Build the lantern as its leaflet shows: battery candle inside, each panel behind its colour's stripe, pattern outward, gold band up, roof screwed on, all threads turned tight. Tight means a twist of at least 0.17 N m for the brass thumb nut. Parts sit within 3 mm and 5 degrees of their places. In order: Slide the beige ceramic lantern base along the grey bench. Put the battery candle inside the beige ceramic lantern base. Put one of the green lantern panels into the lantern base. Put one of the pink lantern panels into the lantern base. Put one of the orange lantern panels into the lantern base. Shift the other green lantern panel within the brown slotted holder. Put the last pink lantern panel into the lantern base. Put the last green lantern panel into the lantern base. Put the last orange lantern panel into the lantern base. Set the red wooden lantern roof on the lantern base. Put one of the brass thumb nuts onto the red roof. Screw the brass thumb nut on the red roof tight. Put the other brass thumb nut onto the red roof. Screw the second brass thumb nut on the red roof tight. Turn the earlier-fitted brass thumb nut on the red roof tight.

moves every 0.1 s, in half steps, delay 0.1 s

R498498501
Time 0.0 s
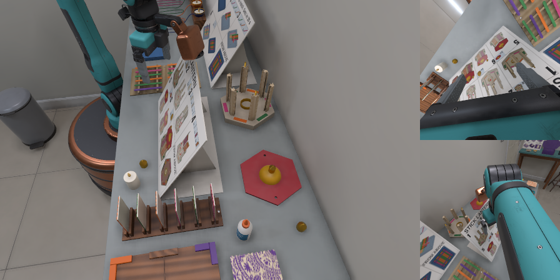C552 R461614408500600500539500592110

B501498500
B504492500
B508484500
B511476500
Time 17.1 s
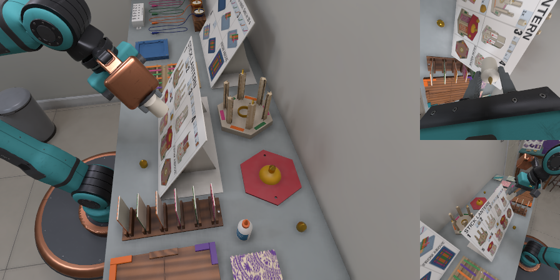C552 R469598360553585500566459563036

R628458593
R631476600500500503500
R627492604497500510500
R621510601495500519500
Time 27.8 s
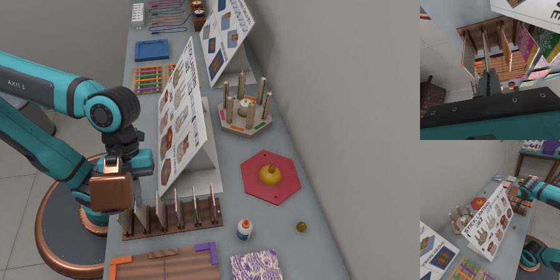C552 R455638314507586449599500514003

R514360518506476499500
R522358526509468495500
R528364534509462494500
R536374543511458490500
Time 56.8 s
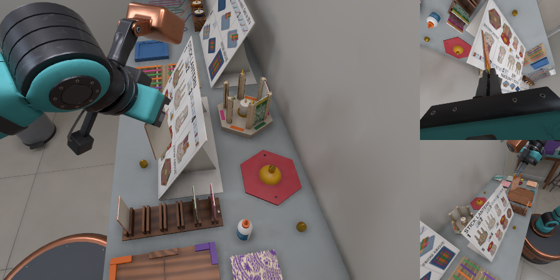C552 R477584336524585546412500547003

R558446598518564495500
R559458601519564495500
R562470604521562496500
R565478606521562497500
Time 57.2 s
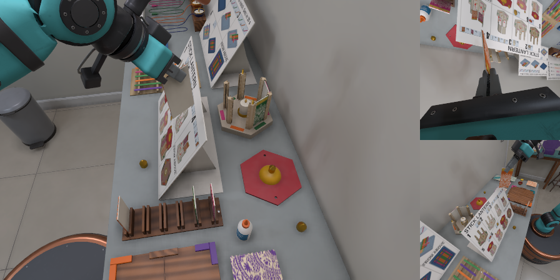C552 R488575354544580541437495577003

R567486608521560497500
R568494608519560499500
R567500607518558499500
R568508606516556501500
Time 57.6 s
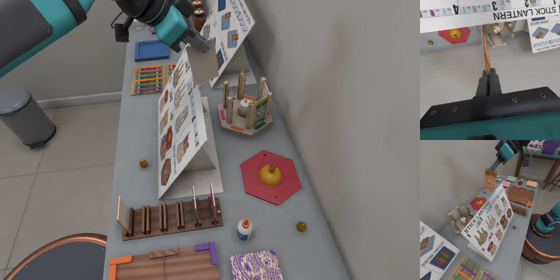C552 R500573373558575531470484594003

R570514606516554502500
R570520605514554502500
R571526604510552503500
R570530602504548504500
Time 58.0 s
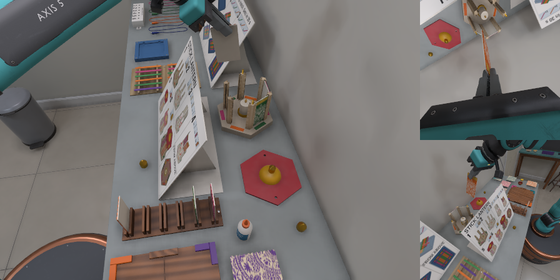C552 R513576392565574517504475597003

R570538600497538508500
R568546599490530512500
R564554593484522517500
R558562585481516519500
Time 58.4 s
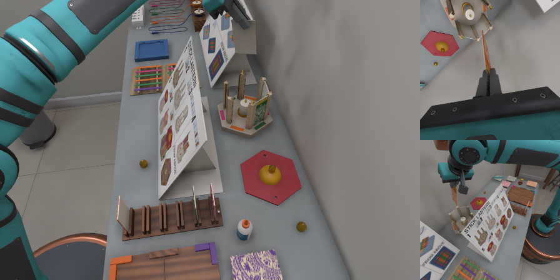C552 R526583411563578500528478594003

R554574574478512521500
R548588563478510521500
R536592546481508516500
R521582528488506512500
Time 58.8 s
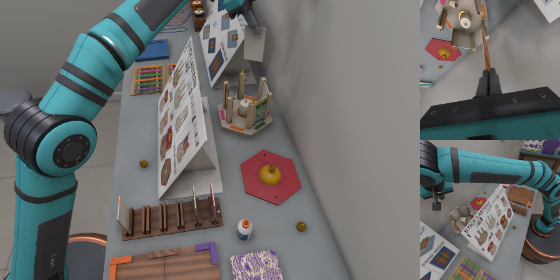C552 R536598424552584484537495593003

R505554511493502505500
R499526503
hold
hold
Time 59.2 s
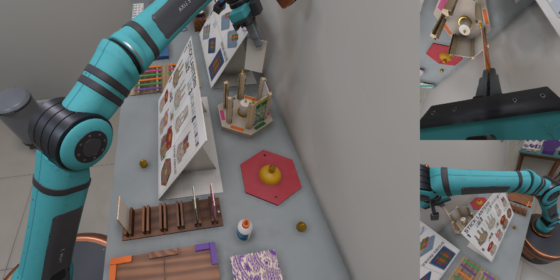C552 R538607427548585480538500592003

R497498499
R499500498
R499502498
R499512498
R499522498
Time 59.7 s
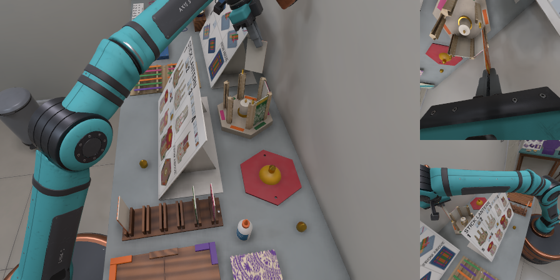C552 R538608427548585480538500592003

R497530497
R497528497
R497520499
R497508499
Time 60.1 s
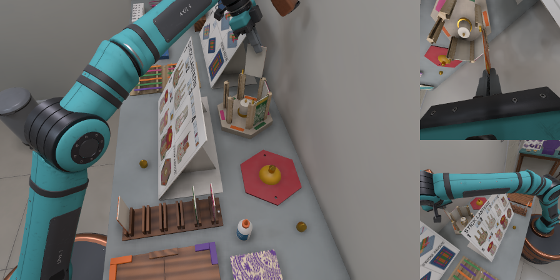C552 R538613426548585480538500592003

hold
hold
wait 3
R497494499
hold
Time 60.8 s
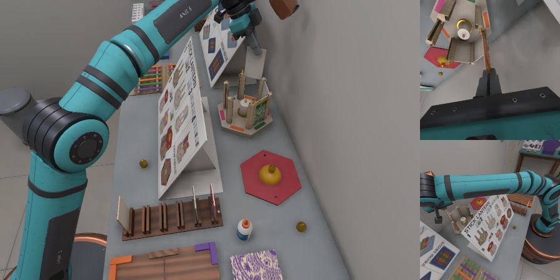C552 R538614426548585480538500592003

hold
hold
R497526499
R497556499
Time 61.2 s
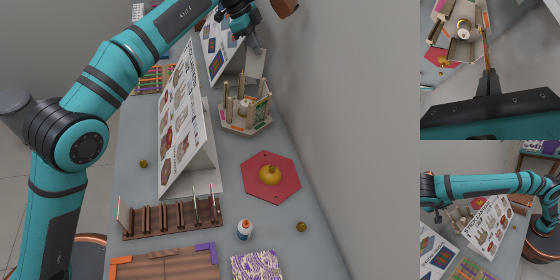C552 R539614426548585480538500592003

R497588499
R497598499
R495594498
R495580498
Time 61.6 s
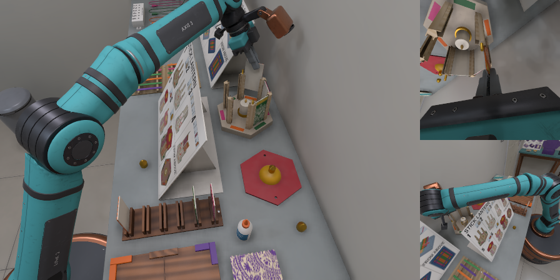C552 R539630426548585480538500592003

R496558500
R497538499
R497520499
hold
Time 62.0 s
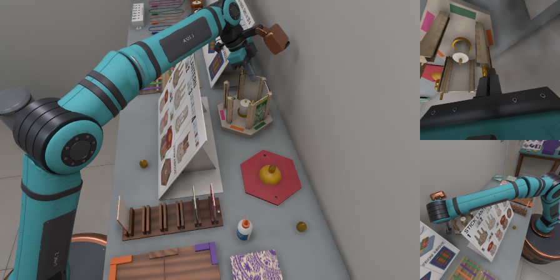C552 R538641426548585480538500592003

hold
hold
R497496499500500500519
hold
hold
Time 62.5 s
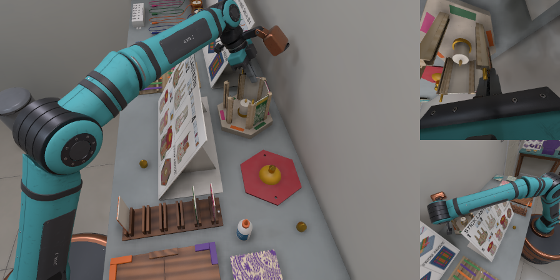C552 R538641426548585480538500592013

hold
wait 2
R497470499
R497442497503502501503
R491414484513504499500
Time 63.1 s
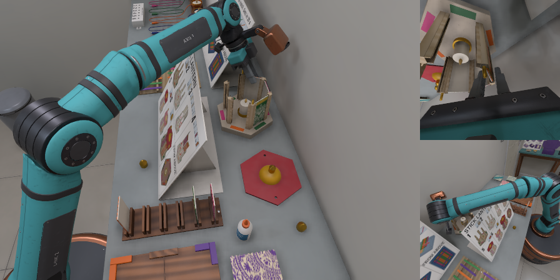C552 R538639426548585480538500592023

R483404468523508496500
R471402443534510493500
R463406422542510491500
R457418405547510490500
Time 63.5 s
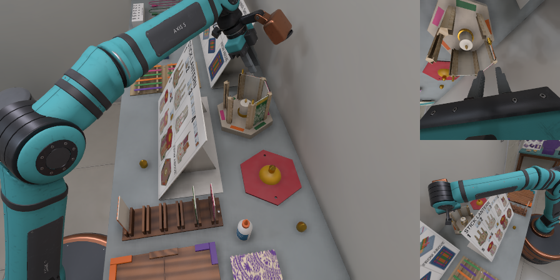C552 R535623420550586491542485589025

R452428396545510492500
R450438393545510494500
R448442389545510497500
R445444386544510499500
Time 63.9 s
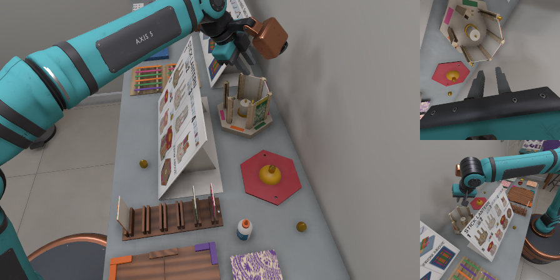C552 R527611402554583512547459578025

R445446383544510502500
R443450381543510506500
R444452380541510511500
R443456378540512516500
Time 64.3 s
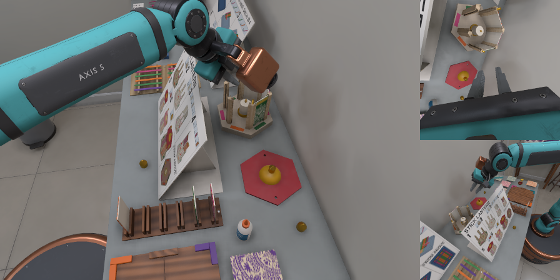C552 R518602381554578531552440561025

R441458378538512520500
R439464379536512526500
R440468378536512532500
R440478381533512540500
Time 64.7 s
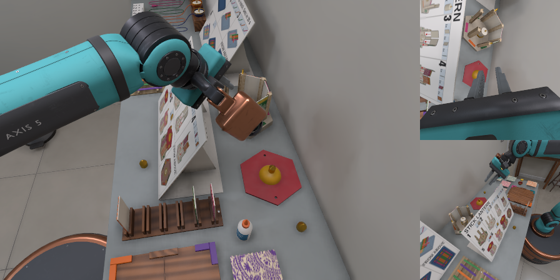C552 R507595359546576546564436541025

R442488383529512545500
R441506390523510552500
R446524397519510558500
R451552412514510562500
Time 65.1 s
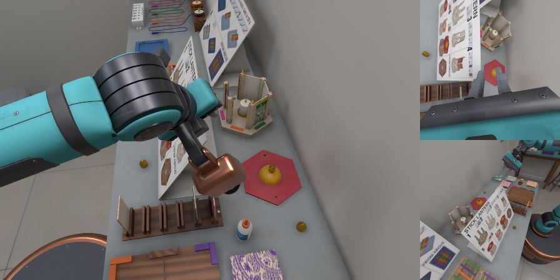C552 R497594338528577558583451525025

R458576426510508562500
R465604445506506555500
R474624461505504548500
R483636476502504539500
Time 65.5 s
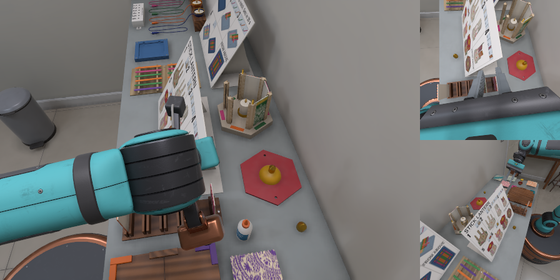C552 R490608325503578563597482517025

R489636485502504529500
R491614492502502519500
R493586497
R496548499499500504500
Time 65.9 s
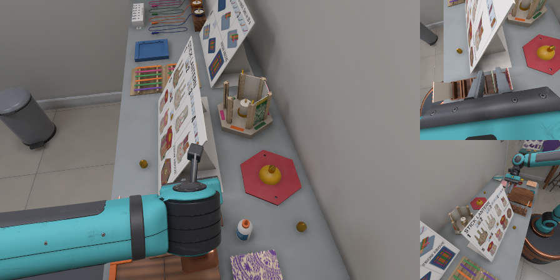C552 R488631323491575565599499515025

hold
hold
hold
R498518498500502500500
R498538498
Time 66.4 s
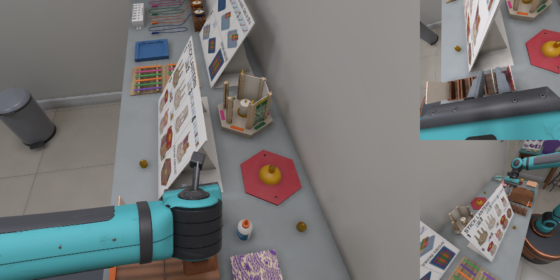C552 R488636323491576565599500515025

R498552498
R498550500
R498532500
R498514500
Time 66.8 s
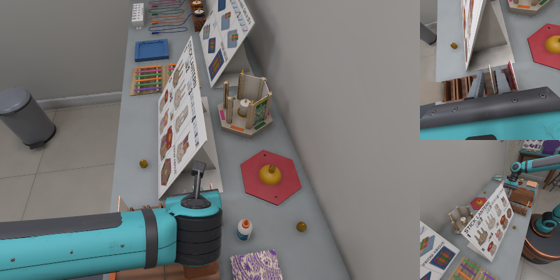C552 R488644323491575565599500514025

hold
hold
R498498500
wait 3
R498500500
hold
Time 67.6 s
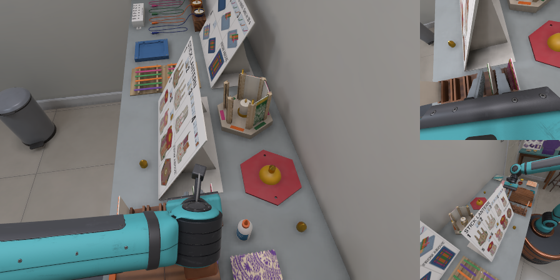C552 R488646323491576565599500514025

hold
hold
R498496500500500500475
hold
hold
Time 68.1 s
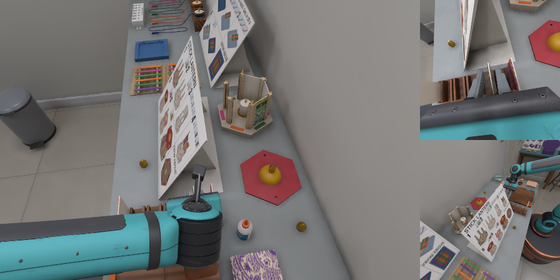C552 R488646323491576565599500514021

R498498500
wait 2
R498472500
R494446499
R478422496498500498500
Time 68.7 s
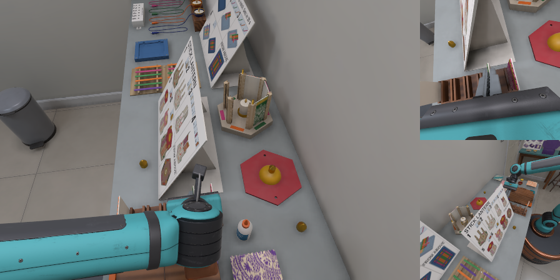C552 R489645323491575565599500514003

R456420494497500493500
R415436487497502493500
R381460483
R361486480
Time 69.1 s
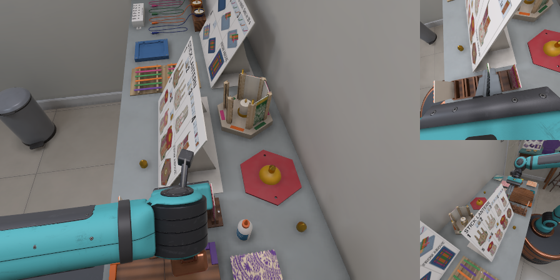C552 R482632322493577564599498513003

R363506481502498502500
R395524485503496507500
R429532490503496509500
R466524496
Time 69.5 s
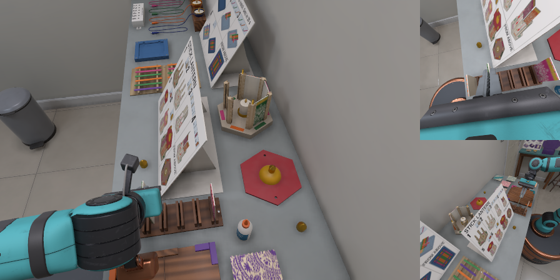C552 R459632318493576565599497513003

R486512500
hold
hold
hold
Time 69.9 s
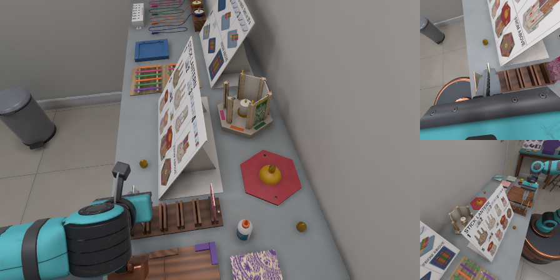C552 R454635318490576565599500514003

R500508500
R500516500
R500516500
hold
hold
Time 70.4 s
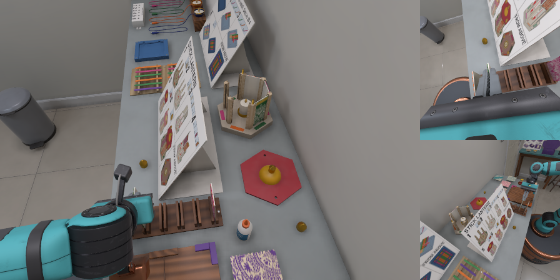C552 R455638318491575565599500514003

hold
R498498502
hold
R498502502
R498506500
R498510500
R498508500
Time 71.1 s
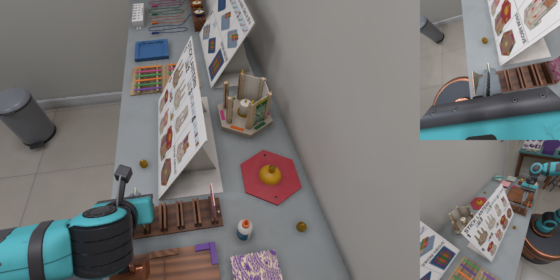C552 R454638318491576565599500514003

R498506502
hold
hold
hold
